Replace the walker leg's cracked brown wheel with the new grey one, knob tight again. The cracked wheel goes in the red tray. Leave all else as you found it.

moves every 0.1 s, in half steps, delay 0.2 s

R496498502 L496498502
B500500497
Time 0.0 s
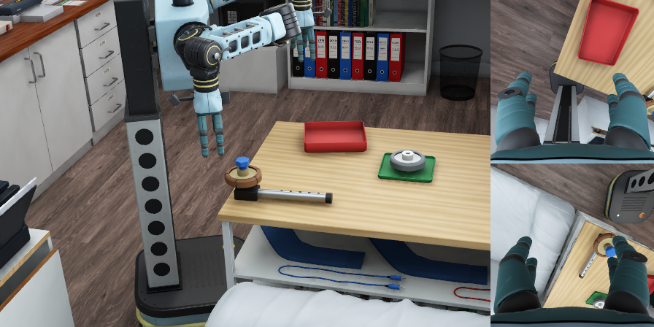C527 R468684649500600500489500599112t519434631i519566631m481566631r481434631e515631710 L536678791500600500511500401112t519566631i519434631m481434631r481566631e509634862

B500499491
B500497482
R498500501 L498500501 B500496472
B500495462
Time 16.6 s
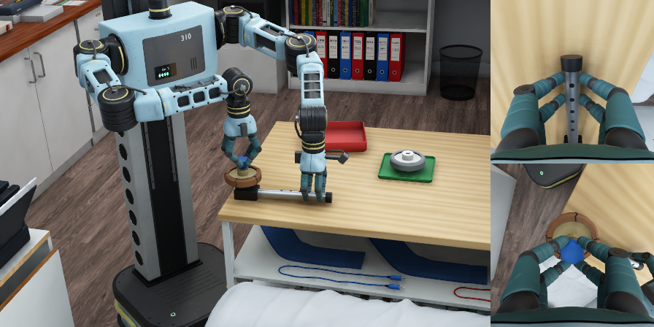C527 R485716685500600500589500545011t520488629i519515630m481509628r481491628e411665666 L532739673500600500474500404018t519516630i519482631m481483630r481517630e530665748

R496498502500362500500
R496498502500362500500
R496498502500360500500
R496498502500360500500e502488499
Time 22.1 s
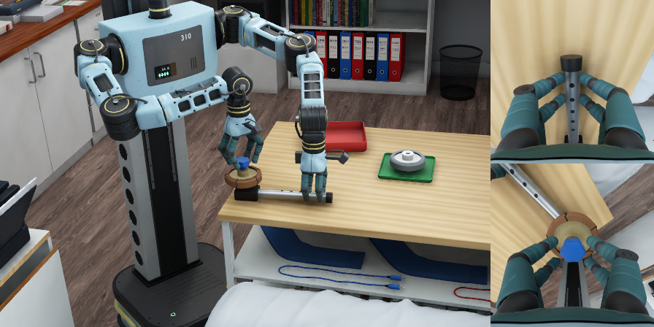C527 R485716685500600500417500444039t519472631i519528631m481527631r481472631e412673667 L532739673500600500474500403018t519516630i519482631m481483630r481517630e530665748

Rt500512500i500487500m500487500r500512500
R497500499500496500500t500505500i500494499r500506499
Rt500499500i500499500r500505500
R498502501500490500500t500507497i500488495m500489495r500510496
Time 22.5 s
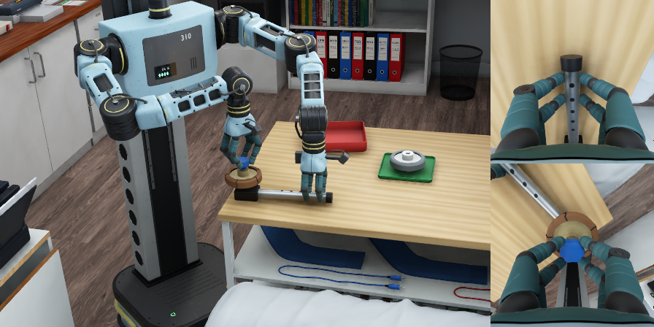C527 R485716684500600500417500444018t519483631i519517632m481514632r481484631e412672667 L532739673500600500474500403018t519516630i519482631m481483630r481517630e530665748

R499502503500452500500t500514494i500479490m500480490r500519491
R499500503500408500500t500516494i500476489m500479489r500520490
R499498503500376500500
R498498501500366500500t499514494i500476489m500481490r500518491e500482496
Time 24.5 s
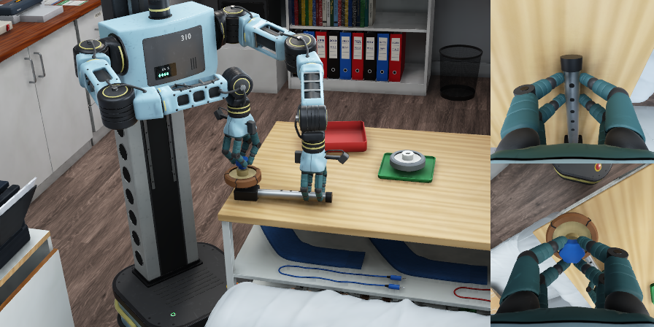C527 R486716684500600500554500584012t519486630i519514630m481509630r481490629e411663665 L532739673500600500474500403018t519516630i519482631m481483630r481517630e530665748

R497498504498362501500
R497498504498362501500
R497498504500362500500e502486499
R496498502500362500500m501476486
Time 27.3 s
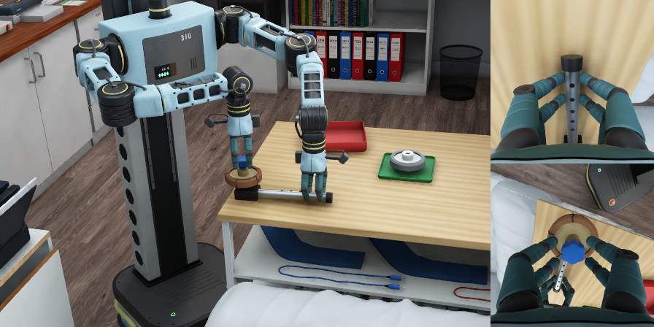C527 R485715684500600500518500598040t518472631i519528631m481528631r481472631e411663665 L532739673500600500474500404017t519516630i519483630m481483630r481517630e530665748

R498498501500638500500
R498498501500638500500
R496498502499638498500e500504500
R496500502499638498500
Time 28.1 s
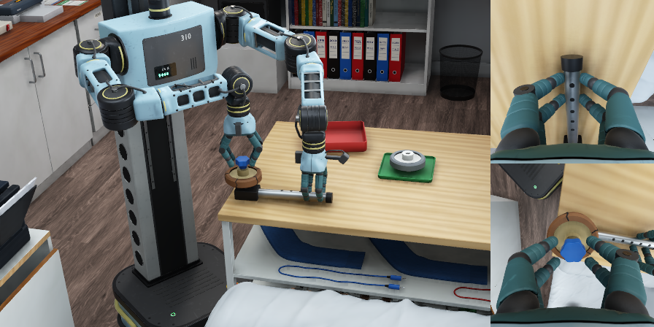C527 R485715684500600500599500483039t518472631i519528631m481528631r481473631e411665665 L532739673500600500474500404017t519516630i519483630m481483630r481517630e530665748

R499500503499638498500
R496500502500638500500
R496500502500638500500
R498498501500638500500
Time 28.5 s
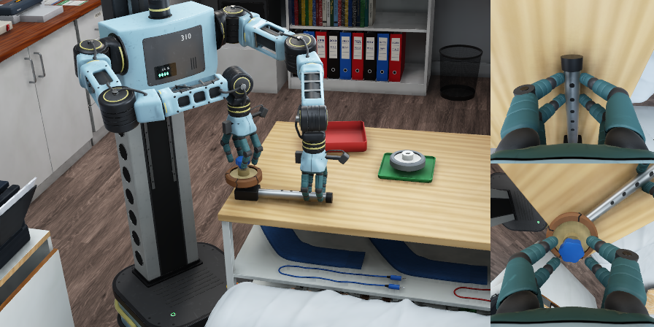C527 R485715685500600500545500410039t518472631i519528631m481528631r481473631e411667666 L532739673500600500474500404017t519516630i519483630m481483630r481517630e530665748

R498498501498640501500
R498498501497640499500e502510504
R496498502499640498500
R496500502499630498500
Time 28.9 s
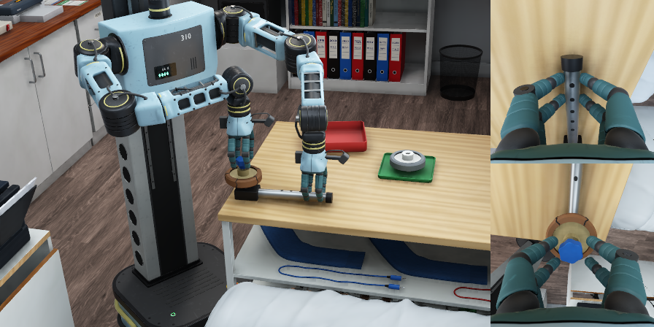C527 R485715684500600500473500404039t518472631i519528631m481528631r481473631e412670667 L532739673500600500474500404017t519516630i519483630m481483630r481517630e530665748

R498500501500592500500
R498500501500548500500
hold
hold
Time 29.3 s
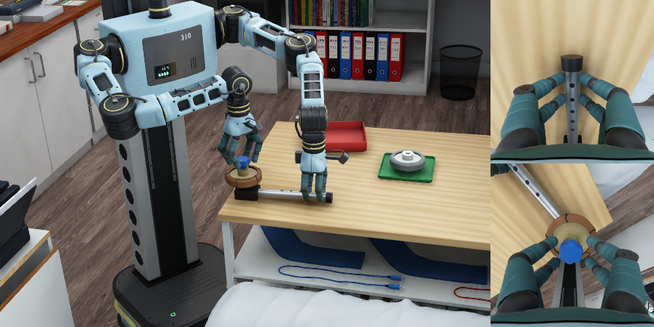C527 R485715684500600500418500443039t518472631i519528631m481528631r481473631e411672667 L532739673500600500474500404017t519516630i519483630m481483630r481517630e530665748

hold
R500498504500498500500t500506500i500494500m500495500r500506500
R499498507t500512500i500488500m500489500r500512500
R499498507500496500500t500512500i500488500m500489500
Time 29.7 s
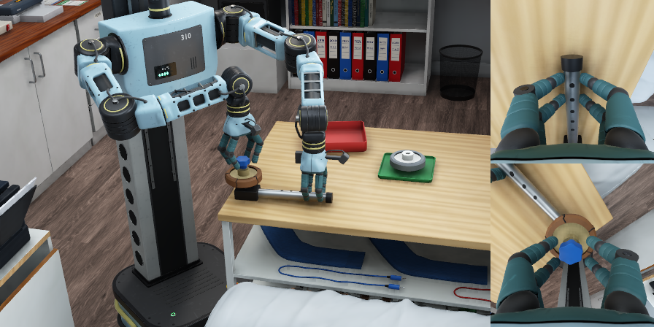C527 R485715685500600500416500445038t518473631i519527631m481527631r481473631e411672667 L532739673500600500474500404017t519516630i519483630m481483630r481517630e530665748

Ri500489500m500489500r500511500
R499500503t500506500i500495500m500496500r500505500
R498502501500490500500t500500499i500500499m500496500r500504500
R498502501500452500500t500505498i500493497m500495498r500505498
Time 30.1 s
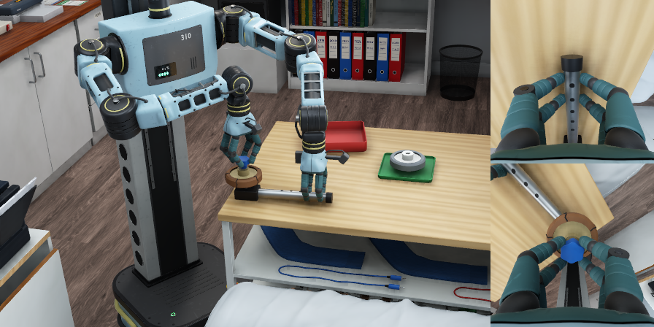C527 R486715685500600500417500444017t519483632i519517632m481516631r481485631e412672667 L532739673500600500474500404017t519516630i519483630m481483630r481517630e530665748

R498500501500408500500t500512495i500480492m500484494r500516493e500486496
R498500501500376500500t500516494i500475489m500480491r500521490
R499498503500366500500t500516493i500473487m500478489r500523488
R499498503500362500500t499517492i500471485m500477488r500524487
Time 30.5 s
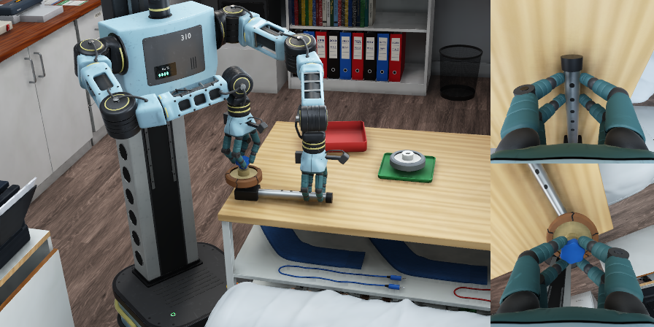C527 R486716685500600500449500414012t519487630i519515631m481512630r481488630e412670667 L532739673500600500474500404017t519516630i519483630m481483630r481517630e530665748

R499498503500362500500t499518491i500469483m500475486r500525485e501484497
R498498501500362500500i500470484m500476487r500524486
R498498501500362500500t499517492i500472485m500477487
R498498501500362500500
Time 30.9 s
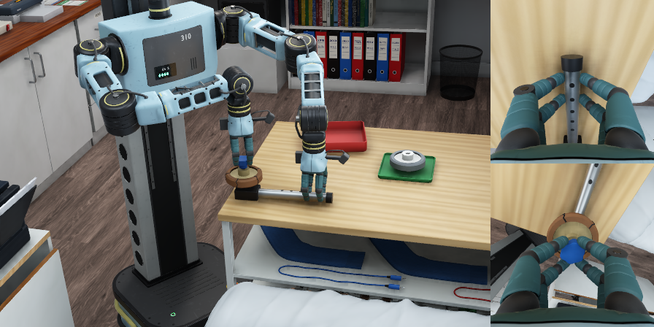C527 R486716685500600500528500404010t519487630i519514631m481511630r481489630e412668666 L533739673500600500474500404017t519516630i519483630m481483630r481517630e530665748

R499498503500360500500t499516492i500473485m500478488r500523487
R499498503500360500500e504484498
R497498504501360502500
R498498501501362502500
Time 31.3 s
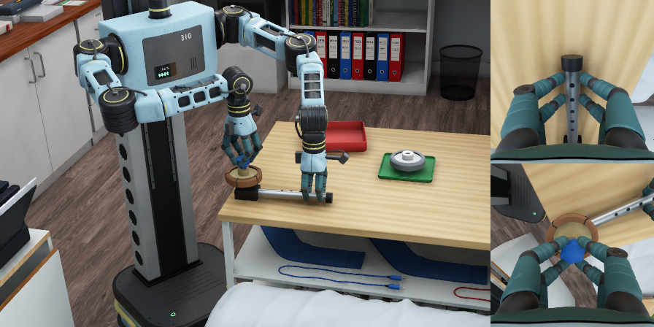C527 R486716685500600499590499456011t519487630i519514631m481511630r481489630e412666666 L532739673500600500474500404017t519516630i519483630m481483630r481517630e530665748

R498498501501362502500i500471485
R499498503500362500500
R497498504500362500500e502488499
R497498504500362500500
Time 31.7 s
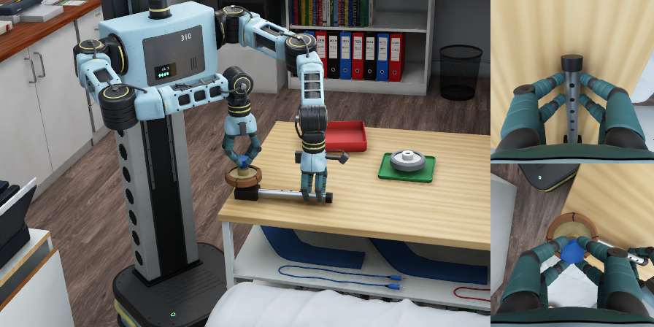C527 R486716685500600500593500537011t519487630i519514631m481511630r481489630e412665666 L532739673500600500474500404017t519516630i519483630m481483630r481517630e530665748

R496498502500362500500
R496498502500360500500
R496498502500360500500
R496498502500362500500e502488499
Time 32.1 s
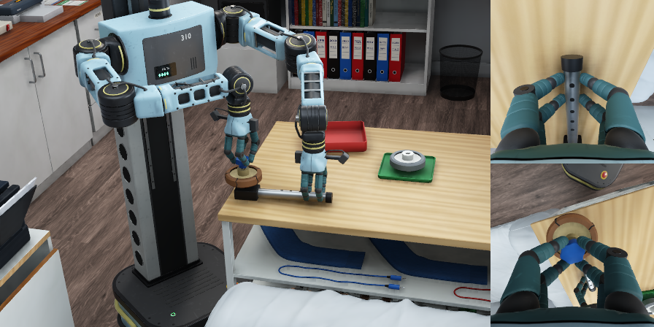C527 R486716685500600500536500593010t519487630i519514631m481511630r481489630e412663665 L532739673500600500474500404017t519516630i519483630m481483630r481517630e530665748

R497498504500362500500
R497498504500362500500
R497498504500360500500
R496498502500362500500
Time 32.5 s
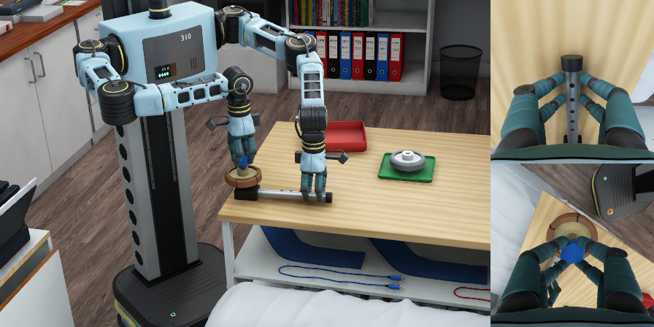C527 R486716685500600500465500594010t519487630i519514631m481511630r481489630e412662665 L532739673500600500474500404017t519516630i519483630m481483630r481517630e530665748

R496498502500362500500
R496498502499362498500e502488499
R496498502499368498500
R496498502500406500500
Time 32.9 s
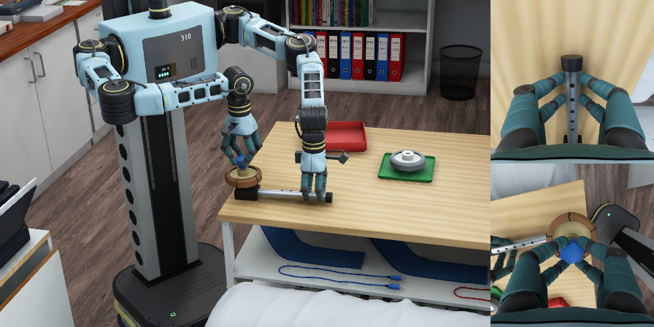C527 R486716685500600500407500537011t519487630i519514631m481511630r481489630e412661665 L532739673500600500474500404017t519516630i519483630m481483630r481517630e530665748

hold
R498498501500484500500i501472484m501478487r501524486
hold
hold
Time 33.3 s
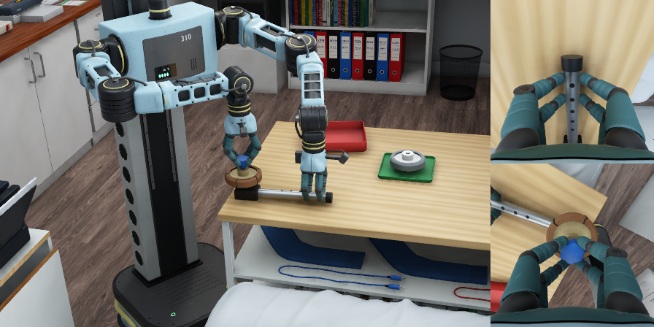C527 R486715685500600500401500487011t519487630i519514631m481511629r481489630e412660665 L532739673500600500474500404017t519516630i519483630m481483630r481517630e530665748

R498496501500502500500t499511496i501481491m501486493r501516492
R496496502500510500500t500504499i500493498m500495498r500506498
R496496502500548500500t500499500i500501500m500501500r500499500
R496496502500592500500t500497500i500503500m500503500r500497500
R498496501500624500500t500496500i500505500m500504500r500496500
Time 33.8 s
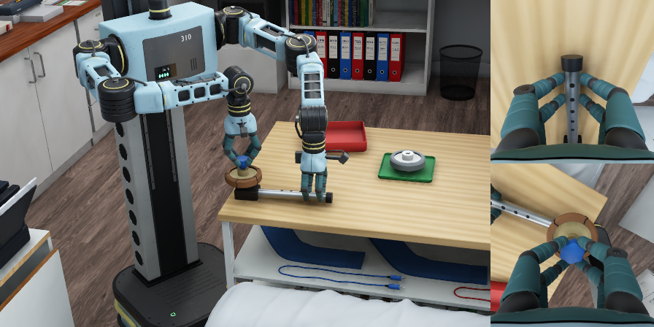C527 R486715685500600500401500490013t519486631i519515631m481512630r481488630e412660665 L532739673500600500474500404017t519517630i519483630m481483630r481517630e530665748

R498498501500636500500t499487500i500513500m500514501r500485500
R498498501500638500500t499486499i500514499r500483500e501504502
R498500501500638500500t499491500i500509500r500484500
R499500503500638500500t500498500i500503499r500494500
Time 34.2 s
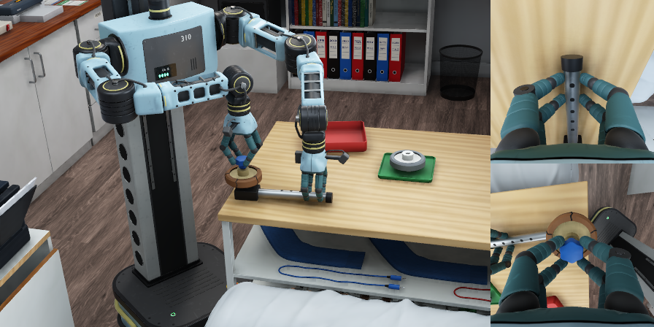C527 R486715685500600500412500548024t519480631i519520631m481517630r481483630e412661665 L532739673500600500474500404017t519516630i519483630m481483630r481517630e530665748

R499500503498638501500i500499500r500500501
R498498501498638501500e503502501
R498498501500638500500
R498498501500638500500
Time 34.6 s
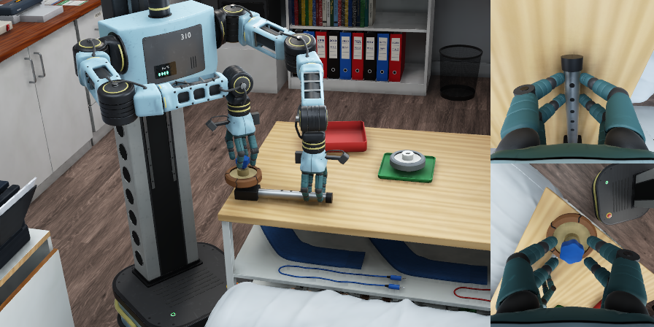C527 R486715685500600500487500599040t519472631i519528631m481527631r481471631e412662665 L532739673500600500474500404017t519517630i519483630m481483630r481517630e530665748

R498498501500640500500r500501500
R498498501500640500500
R496500502499638498500e500504500
R497500504499638498500
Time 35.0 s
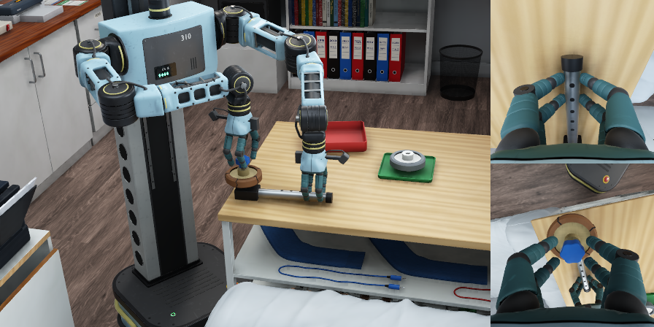C527 R486715685500600500564500576039t519472631i519528631m481527631r481472631e412664666 L532739673500600500474500404017t519517630i519483630m481483630r481517630e530665748

R498498501500638500500
R498498501500638500500
R498498501500638500500
R496500502500638500500
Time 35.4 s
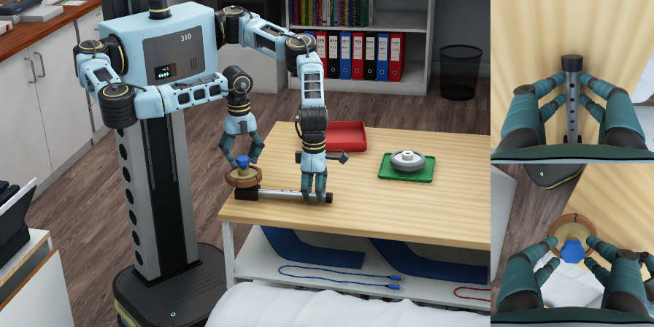C527 R486715685500600500600500504039t519472631i519528631m481527631r481472631e412665666 L532739673500600500474500404017t519517630i519483630m481483630r481517630e530665748

R496500502500638500500e501506502
R498498501499638498500
R498500501500640500500
R499500503500640500500
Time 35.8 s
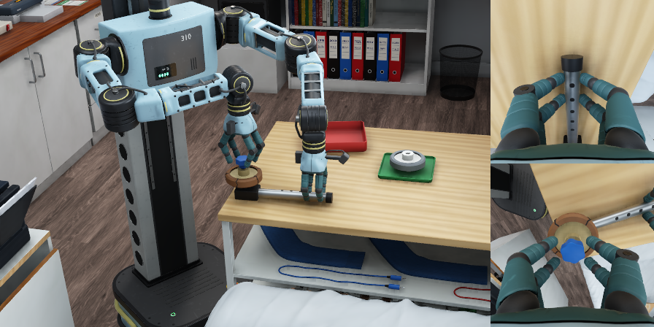C527 R485715685500600500571500429039t519472631i519528631m481527631r481472631e412666666 L532739673500600500474500404017t519517630i519483630m481483630r481517630e530665748

R498500501500638500500
R498498501498638501500e502510504
R496498502498638501500
R496498502497638499500
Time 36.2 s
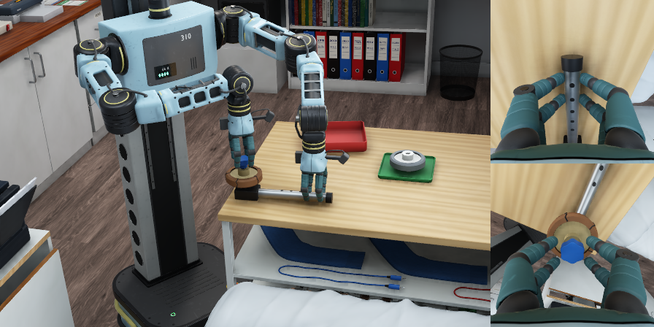C527 R486715685500600500505500400039t519472631i519528631m481527631r481472631e412668666 L532739673500600500474500404017t519517630i519483630m481483630r481517630e530665748

R499498503499630498500
R499500503499592498500
R498500501500548500500
hold
